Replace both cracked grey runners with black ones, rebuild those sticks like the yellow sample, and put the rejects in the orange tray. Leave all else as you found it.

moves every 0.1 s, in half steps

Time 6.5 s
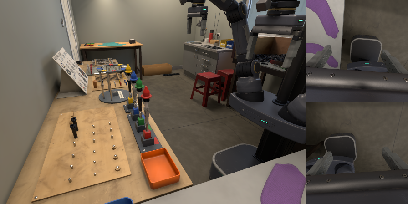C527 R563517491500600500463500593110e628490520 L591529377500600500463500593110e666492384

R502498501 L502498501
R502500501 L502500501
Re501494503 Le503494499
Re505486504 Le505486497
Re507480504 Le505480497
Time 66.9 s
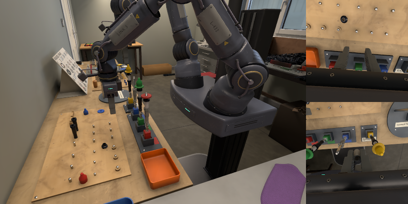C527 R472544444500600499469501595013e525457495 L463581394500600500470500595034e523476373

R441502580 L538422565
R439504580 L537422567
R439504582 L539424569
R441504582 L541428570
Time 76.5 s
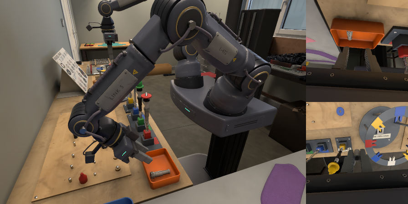C527 R448546476500600500469500595013e519460498 L497595349562576520469500595035e516497345

R502500500 L412478565490500531500
L412484565490500531500
L410484566490500533500
L410484564490500533500
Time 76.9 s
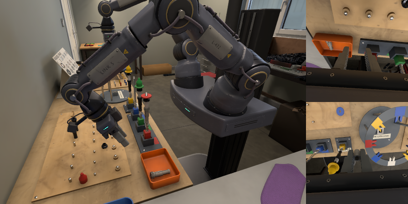C527 R448546476500600500469500595013e519460498 L477591363543589513470501595035e515492355

L411484563492500533500
L410484564492500533500
L408484566490500533500
L408484566490500533500
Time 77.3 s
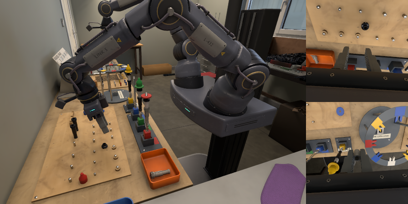C527 R448546476500600500469500595013e519460498 L460589375524597508469500595035e512491365

L408482566490500533500
L411482563490500531500
L411482563490500533500
L408482564490500533500
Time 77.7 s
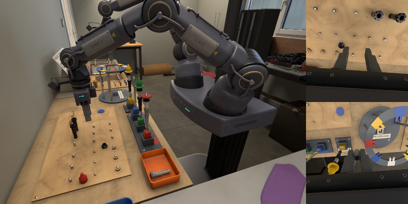C527 R448546476500600500469500595013e519460498 L437585391499600499469500595035e509493377

L408482564490500533500
L411488563490500533500
L416506558490500533500
L424528551490500531500
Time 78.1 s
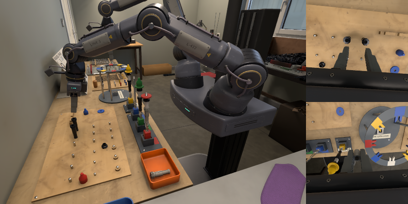C527 R448546476500600500469500595013e519460498 L421583403479598493469501595035e505500390

L453544532494500523500
L481548510496500516500
L499530498
hold
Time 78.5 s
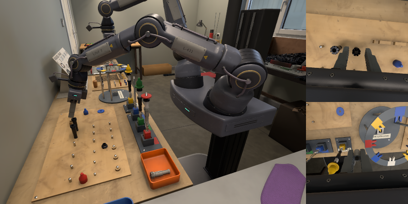C527 R448546476500600500469500595013e519460498 L414592407468594489469500595035e503506396

hold
L502498499
hold
L502502499
L506518499
L508534500
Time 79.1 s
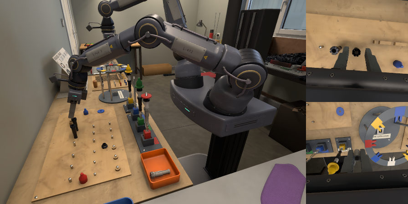C527 R448546476500600500469501595013e519460498 L414594407468594489469500595035e503507396

L508540500
L504532499
L502518499
hold
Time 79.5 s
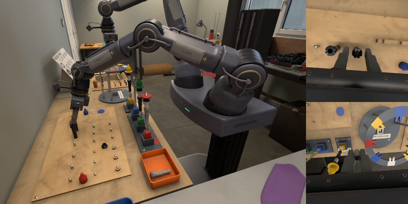C527 R448546476500600500469501595013e519460498 L415601407468594489469500595035e502510396

hold
L502498499500500502482
hold
hold
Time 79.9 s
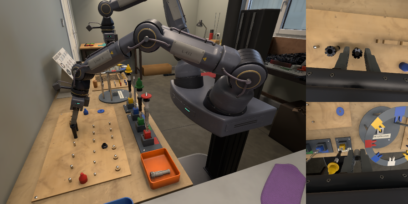C527 R448546476500600500469501595013e519460498 L414601407467594489469500595025e502510396

hold
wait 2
L504496501500500500495
L502488500
L502478499
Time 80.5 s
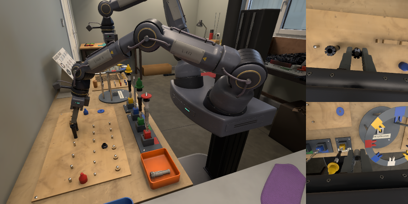C527 R448546476500600500469501595013e519460498 L415600407467594489469500595021e502510397

L502464499
L506450499
L519432505
L536420511
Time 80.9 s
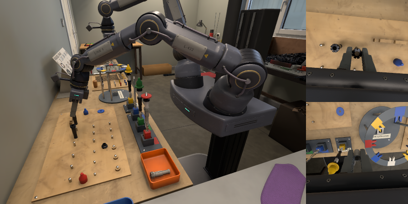C527 R448546476500600500469501595013e519460498 L416590408467594489469500595021e505502396

L555418518e541420494
L569426521e548418495
L576434525e555422501
L582436526500500498500e561426505
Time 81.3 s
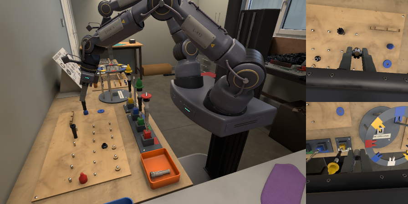C527 R448546476500600499469501595013e519460498 L429574412467594489469500595021e516484396

L580440526
L582438526
L580440526
L580438526
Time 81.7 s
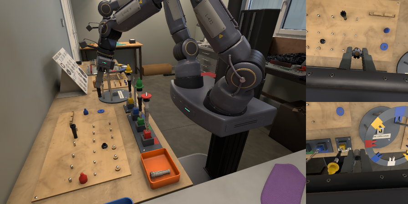C527 R448546476500600499469501595013e519460498 L446561418467594489469500595021e530471396

L580438526
L580438526
L582438526
L582438526
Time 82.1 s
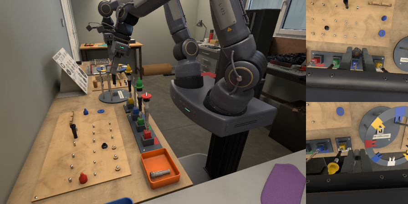C527 R448546476500600499469501595013e519460498 L463548424467594489469500595021e544461395

L580442528
L576448527
L561466519
L544484513
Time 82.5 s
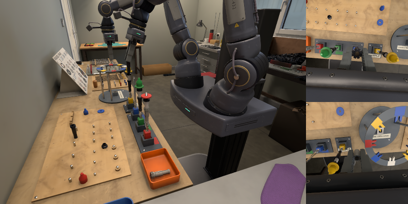C527 R448546476500600499469501595013e519460498 L477538429467594489469500595021e556456392

L525496506
hold
hold
hold
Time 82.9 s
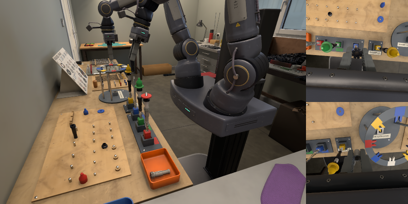C527 R448546476500600500469500595013e519460498 L481538431468594489469500595021e558455392

hold
hold
L505498497
hold
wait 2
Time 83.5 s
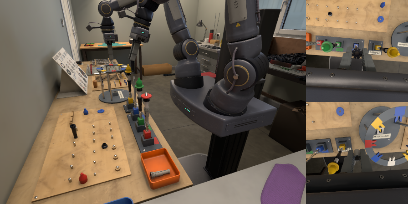C527 R448546476500600500469500595013e519460498 L481538430468594489469500595021e558455392

L504514501
L508526502
L508528500
L504520499
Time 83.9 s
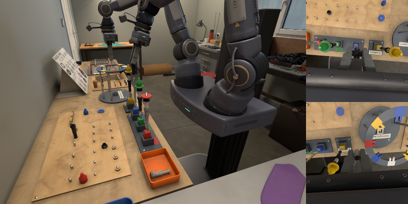C527 R448546476500600500469501595013e519460498 L482542431468594489469500595021e558456393

L502516499
L502514499
hold
L502502499
